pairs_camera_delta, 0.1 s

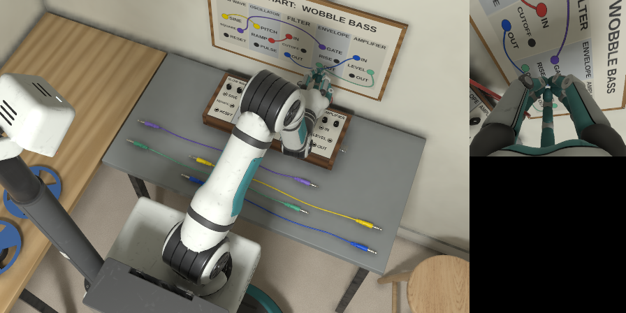R 244 -234 1584, 31 -80 51, 90 8 -43, 9, tips 0 -12 147, 12 -4 147, 8 10 147, -7 10 147, -12 -4 147. Base. Camera 2347, -3 -48 -88

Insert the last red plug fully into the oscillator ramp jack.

position x=+5 y=+0 z=-5 rotation rx=+0.1 ry=+0.5 rz=+0.0 grip=-2 thumb thumb_x=+0 thumb_y=+0 thumb_z=-1 index index_x=-1 index_y=+0 index_z=+0 middle middle_x=+0 middle_y=-1 middle_z=+0 ring ring_x=+0 ring_y=+0 ring_z=-1 little little_x=+2 little_y=+2 little_z=-2 | base forward=+0 left=+0 turn_left=+0.0
